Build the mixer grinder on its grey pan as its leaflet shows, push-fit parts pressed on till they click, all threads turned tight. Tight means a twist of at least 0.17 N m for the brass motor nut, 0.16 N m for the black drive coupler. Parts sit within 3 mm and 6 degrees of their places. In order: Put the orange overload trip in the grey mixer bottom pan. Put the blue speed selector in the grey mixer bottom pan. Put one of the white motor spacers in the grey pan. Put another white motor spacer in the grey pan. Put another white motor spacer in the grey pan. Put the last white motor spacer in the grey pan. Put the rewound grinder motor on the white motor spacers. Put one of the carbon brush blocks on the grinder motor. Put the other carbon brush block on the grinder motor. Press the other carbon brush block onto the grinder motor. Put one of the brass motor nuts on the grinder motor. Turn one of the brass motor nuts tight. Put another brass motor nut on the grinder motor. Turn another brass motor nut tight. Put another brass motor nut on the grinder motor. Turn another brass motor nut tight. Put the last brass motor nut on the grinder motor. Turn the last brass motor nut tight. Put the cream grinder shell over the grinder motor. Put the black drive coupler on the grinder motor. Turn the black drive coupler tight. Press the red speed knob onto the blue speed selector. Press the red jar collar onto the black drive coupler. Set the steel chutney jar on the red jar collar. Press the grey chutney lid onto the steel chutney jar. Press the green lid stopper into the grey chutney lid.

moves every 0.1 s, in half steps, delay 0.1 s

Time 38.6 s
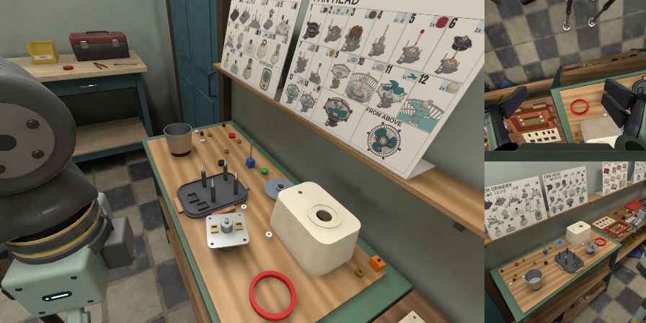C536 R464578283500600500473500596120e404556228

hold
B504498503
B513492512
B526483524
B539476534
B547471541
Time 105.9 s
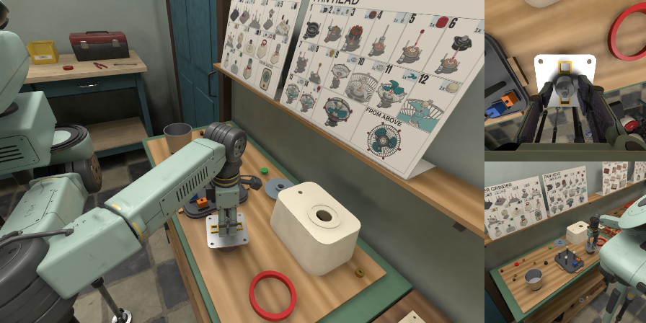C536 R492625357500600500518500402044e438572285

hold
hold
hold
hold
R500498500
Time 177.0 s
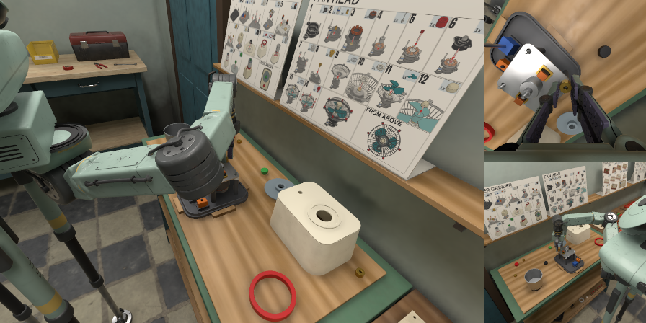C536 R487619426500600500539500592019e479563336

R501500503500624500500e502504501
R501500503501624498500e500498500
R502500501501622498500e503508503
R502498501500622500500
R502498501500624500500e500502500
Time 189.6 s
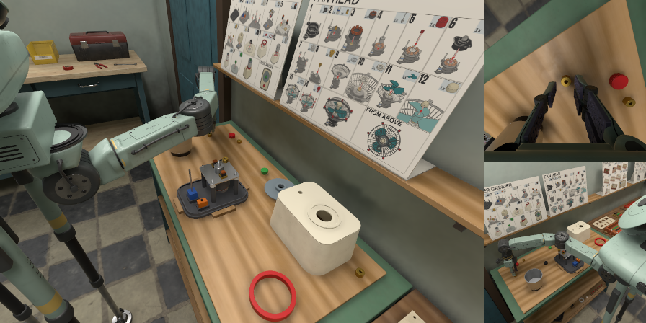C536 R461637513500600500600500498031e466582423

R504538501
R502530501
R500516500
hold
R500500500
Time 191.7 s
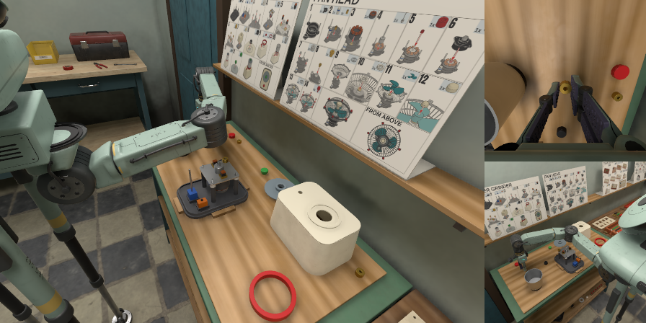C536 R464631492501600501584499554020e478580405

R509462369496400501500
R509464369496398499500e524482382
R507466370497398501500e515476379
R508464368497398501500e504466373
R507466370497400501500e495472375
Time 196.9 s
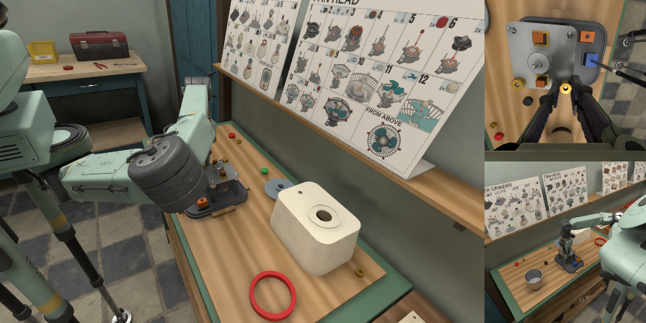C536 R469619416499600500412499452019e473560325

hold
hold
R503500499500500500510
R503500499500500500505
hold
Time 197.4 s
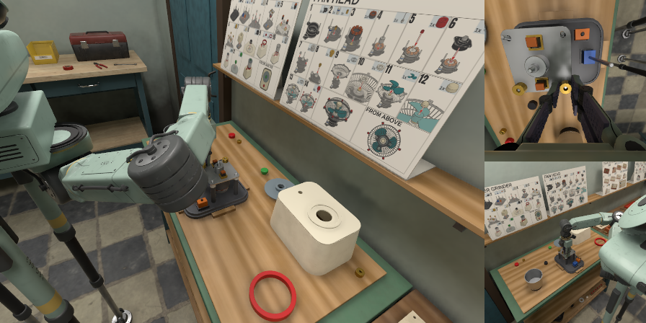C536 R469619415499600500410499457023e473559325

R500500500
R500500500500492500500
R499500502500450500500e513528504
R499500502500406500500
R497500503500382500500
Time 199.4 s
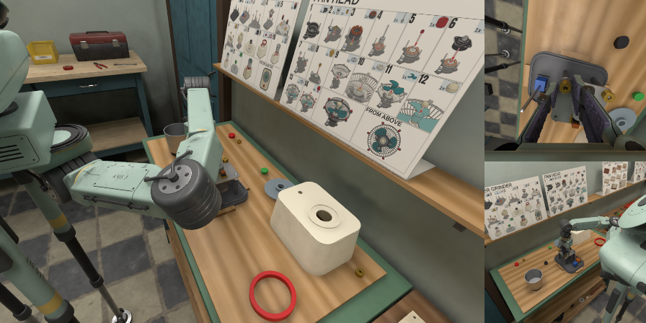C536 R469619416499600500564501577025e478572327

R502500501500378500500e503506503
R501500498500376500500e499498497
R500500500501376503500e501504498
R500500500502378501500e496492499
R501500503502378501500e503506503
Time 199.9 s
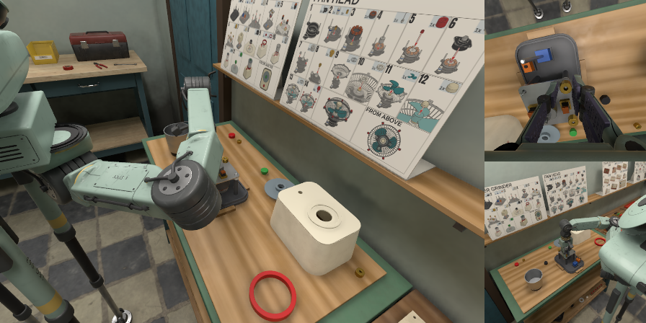C536 R469619415499600500460500592025e478572327

R502500501500384500500e499494502
R500500500500426500500
hold
R500500500
R500500500500500500500
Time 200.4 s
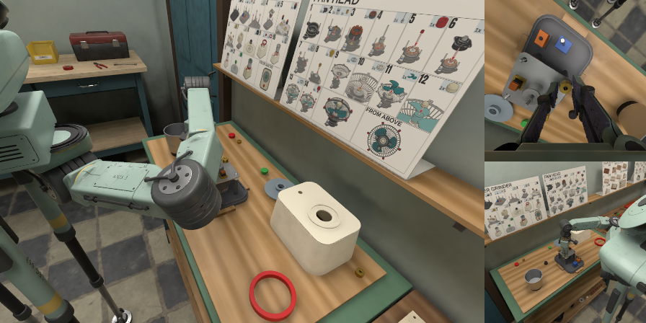C536 R469619416499600500412500547025e478572327

hold
R500500500500500500490
hold
hold
hold
hold
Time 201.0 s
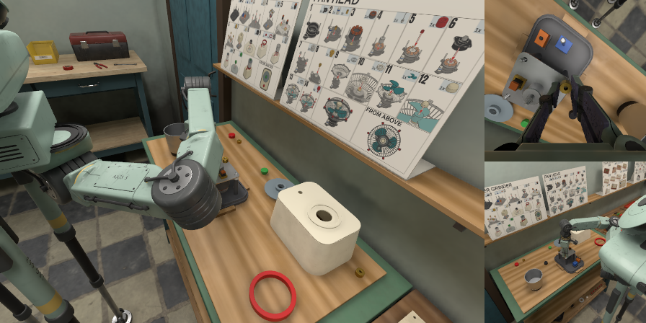C536 R469619416499600500412500547020e478572327

R500500500500500500493
R500500500500508500504
R500500500500550500500
R499500502500594500500e482452492
R499500502498618499500
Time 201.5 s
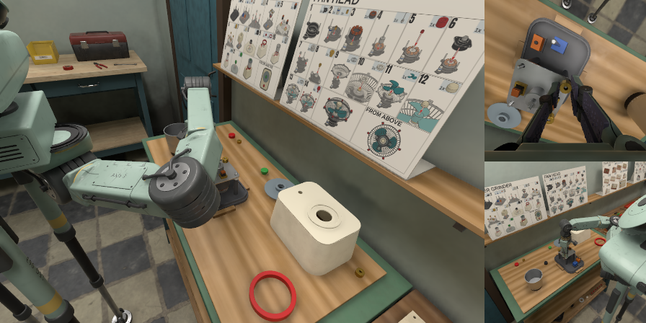C536 R469619415499600500425500566019e478571327

R499500502498624499500e484460497
R499500502498624499500e492480500
R499500502500624500500e500502500
R501500503501622498500e498496499
R501500503499624497500e500498500
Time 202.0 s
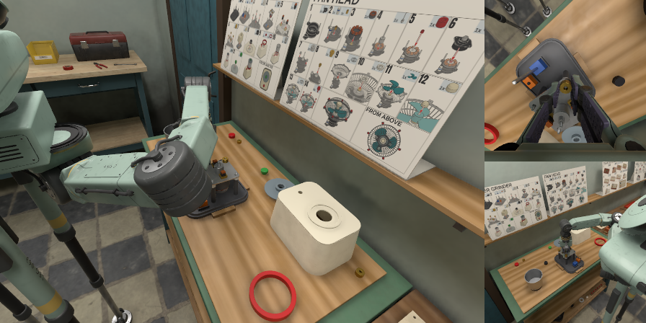C536 R469619415499600499527501596019e474562326

R501500503498620499500e500498500
R501500503500624500500e500500500
R502500501500624500500e500502500
R502500501498622499500e502504501
R502500501499622497500e502504501
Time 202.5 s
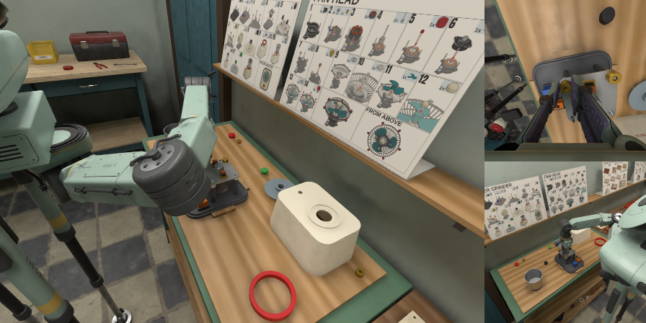C536 R469619416499600500598501519019e474562326

R502500501499622497500e504506501
R502500501498622499500e499496502
R502500501498622499500e501500503
R502500501498624499500e497492501
R503500499498624499500e500500500
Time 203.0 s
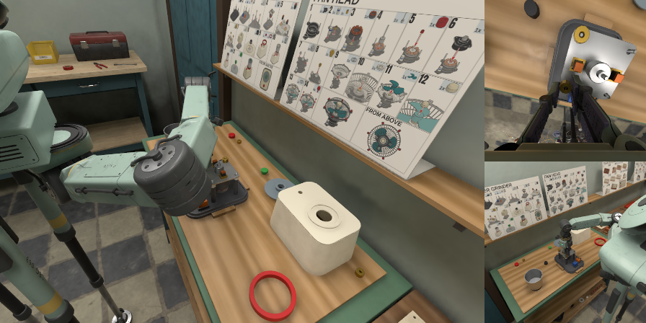C536 R469619416499600500552500414019e474562326

R503500499498624499500e504508501
R503500499498624499500e499500502
R501500498496624499500e501500503
R501500498496624499500e493484502
R501500498498622499500e494486500
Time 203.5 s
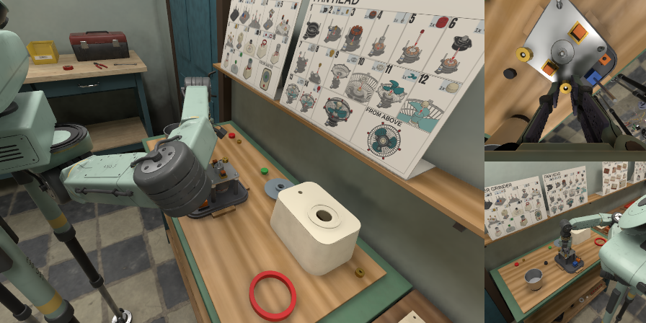C536 R469619416499600500455500411019e474562326

R500500500498614499500e494484500
R500500500498572499500
R500500500498528499500
hold
hold
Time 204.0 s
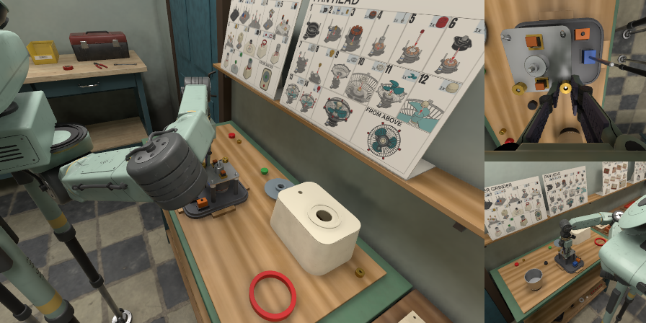C536 R469619416500600499410499457019e473559326

R500500500500500500510
R500500500500500500505
hold
hold
R500500500500492500500
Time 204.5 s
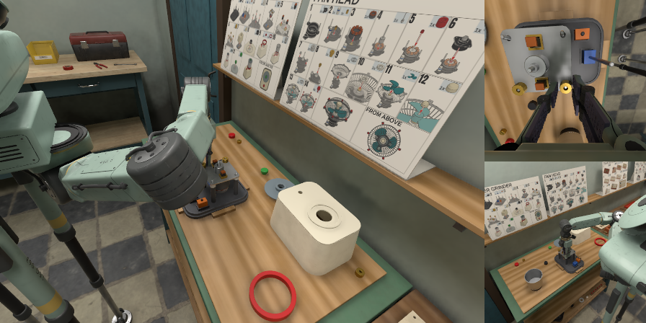C536 R469619416500600499410499457025e473558326

R500500500500450500500
R500500500502404501500e523552501
R500500500502382501500
R500500500500378500500
R498500499500378500500e515536507
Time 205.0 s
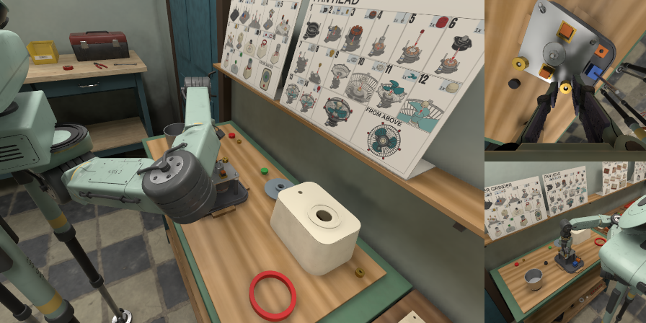C536 R469619416499600500466500406025e477569326

R497500501500376500500e509520505
R500500500500376500500e504508501
R500500500500376500500e503506503
R500500500500378500500e499496497
R500500500502376501500e500502500
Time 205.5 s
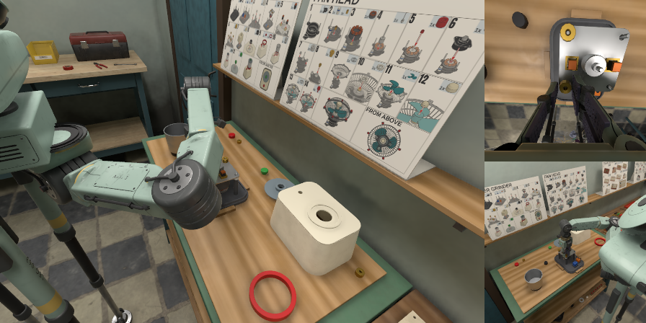C536 R469619416499600500561500421025e478572327

R498500499502376501500e498498499
R500500500502374501500e502508501
R501500498500380500500e498496499
R501500498500376500500e499498502
R500500500500378500500e498492499
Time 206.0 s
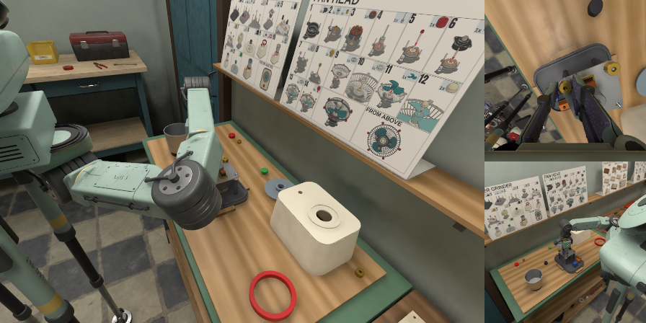C536 R469619416499600500598501521025e478572327

R500500500502378501500e500502500
R500500500502376501500e500502500
R501500498500376500500e499498502
R500500500500376500500e501502503
R500500500500374500500e501502498
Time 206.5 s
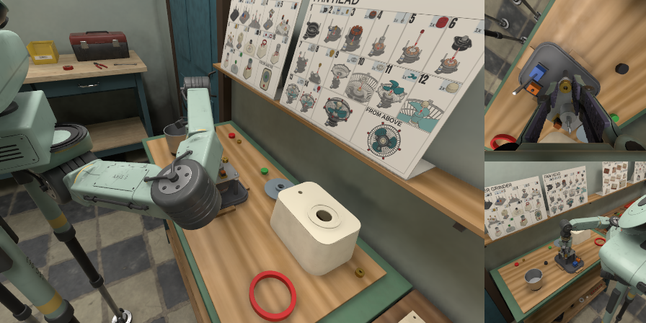C536 R469619415500600499513501599025e478572327

R502500501502378501500e502508501
R502500501500376500500e498492499
R500500500500378500500e502504501
R500500500500386500500e498494499
R499500502499426502500e498490499
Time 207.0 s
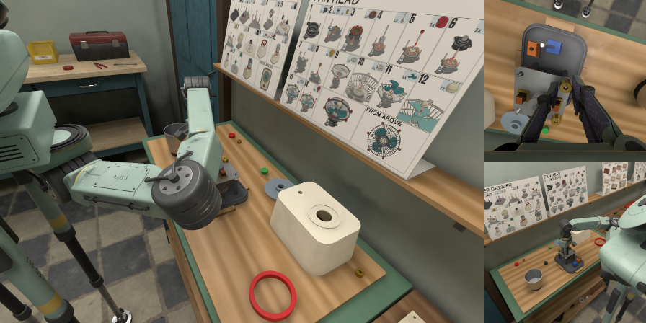C536 R469619416500600500424500565025e478573327

R500500500500470500500
hold
hold
R500500500500502500490
hold
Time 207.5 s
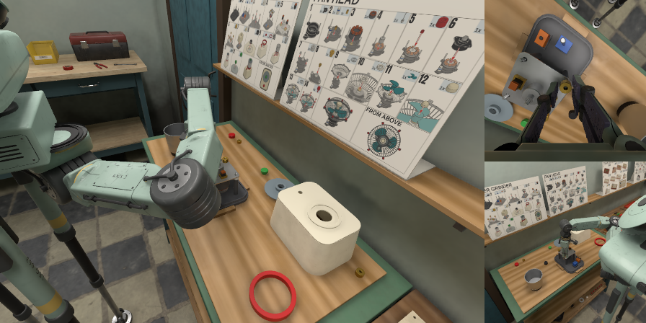C536 R469619416500600500412500547024e478572327

hold
hold
hold
R500500500500500500493
R500500500500508500504
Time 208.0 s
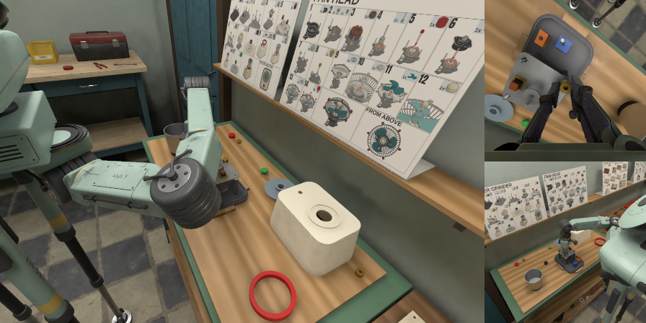C536 R469619416500600500412500547020e478571327

R500500500500550500500
R500500500500594500500e481452494
R500500500500618500500
R499500502498622499500e488470498
R499500502498622499500e495486503
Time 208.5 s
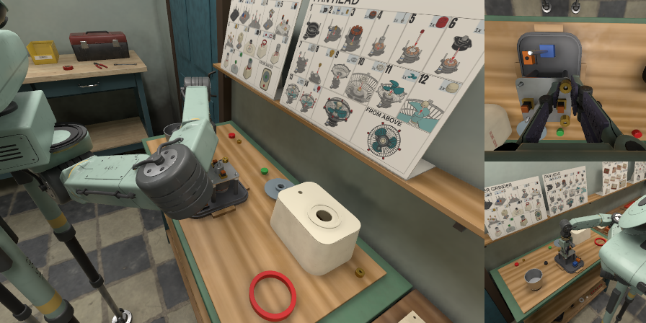C536 R469619415499600500460500592019e475564326

R499500502500624500500e499498502
R501500503500622500500e500498500
R501500503500620500500e498496499
R501500503498624499500e500498500
R502500501498622499500e497494501
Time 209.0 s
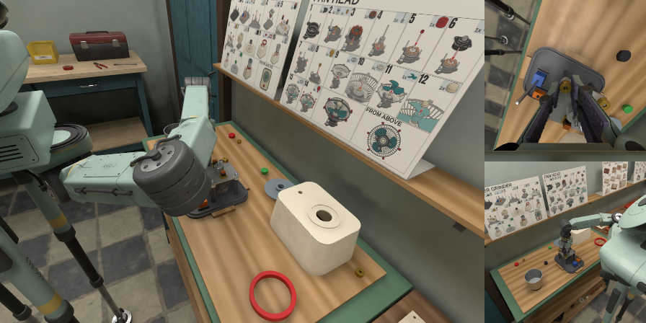C536 R469619415499600500565501576019e474562326

R502500501498624499500e502502501
R502500501499624497500e506510502
R502500501499622497500e500500500
R502500501498622499500e500500500
R502500501498624499500e498494499
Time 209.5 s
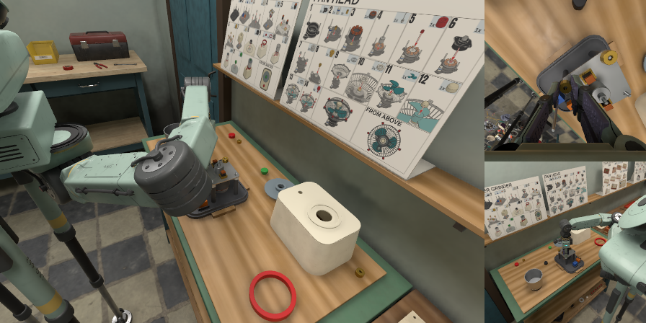C536 R469619416499600499597501475019e474562326

R502500501499624497500e500498500
R502500501499622497500e500500500
R503500499498622499500e498496499
R503500499498624499500e500500500
R501500498498622499500e500500500
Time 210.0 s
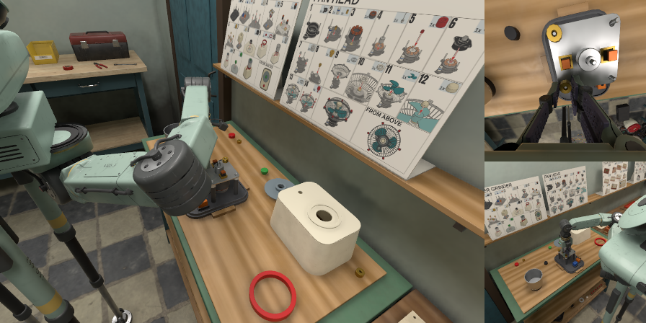C536 R469619416499600500520500402019e474562326

R501500498498622499500e502504501
R500500500498622499500e497492501
R500500500498624499500e497490503
R500500500498614499500e491478501
R500500500498572499500
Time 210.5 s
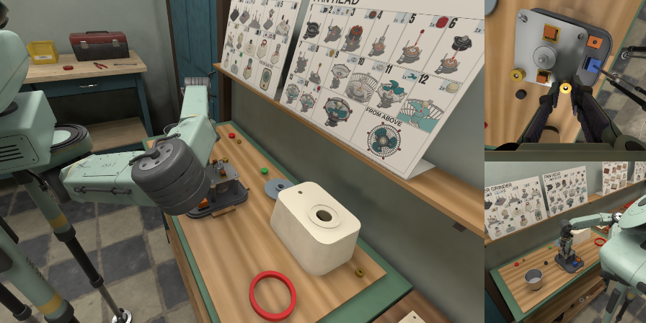C536 R469619416499600500422500438019e474561325

R500500500498530499500
hold
hold
R500500500500498500510
R500500500499498502505
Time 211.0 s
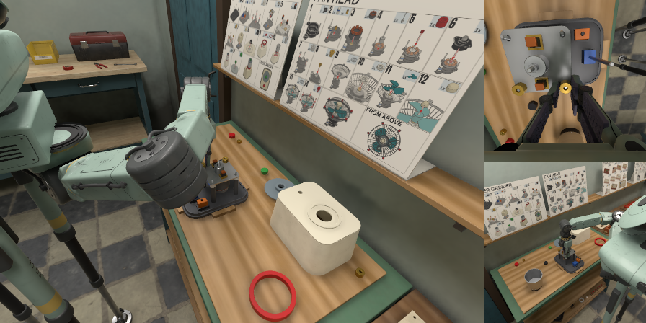C536 R469619416500600499410500457019e472558326

hold
hold
R500500500500492500500
R500498500502452501500
R500498500502406501500
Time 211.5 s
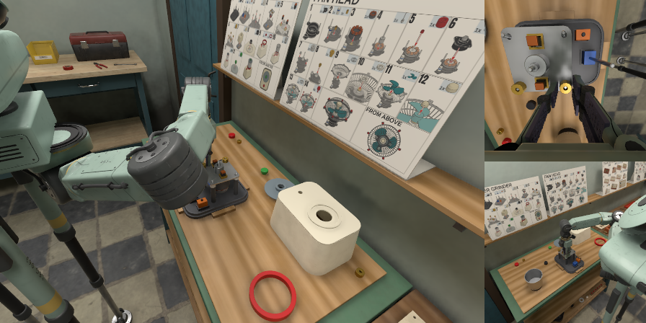C536 R469619416499600499412499452025e473558326

R500500500502382501500e525558506
R499500502500376500500
R500500500500378500500
R498500499502376501500e507522504
R500500500502376501500e504514501
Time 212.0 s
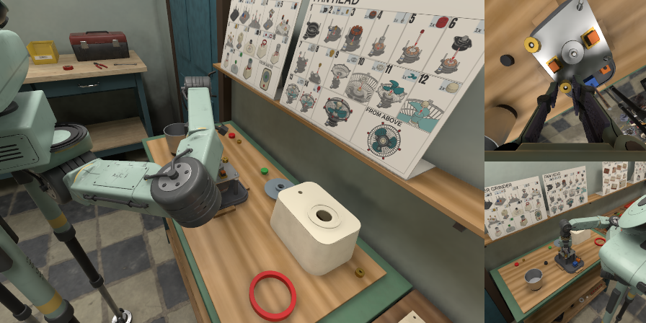C536 R469619416499600499500499400025e478571327

R500500500500380500500e500498500
R500502500502378501500e498496499
R500500500502378501500e499498497
R498500499502376501500e501504498
R500500500500378500500e503504499
